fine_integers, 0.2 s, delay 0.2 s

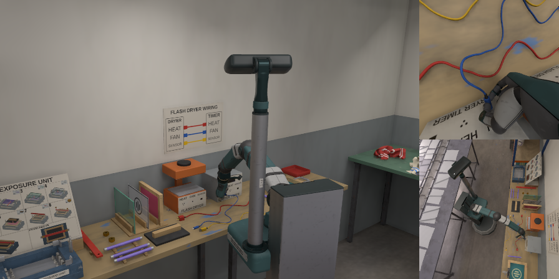R 796 -63 49, 69 -46 -56, -24 58 -77, 2, tips 19 34 106, 19 57 107, 6 46 62. Base. Camera -1131 735 936, 91 -33 -26, -34 -94 1
79553,-6264,4938,-7250,22424,-9775,245,1875,3399,10620,1857,5726,10726,631,4563,6209,0,0,0

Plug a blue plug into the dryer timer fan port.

79924,-6182,5041,-7242,22388,-9767,0,1896,5200,9614,2169,4180,9775,634,4517,6246,7,0,4
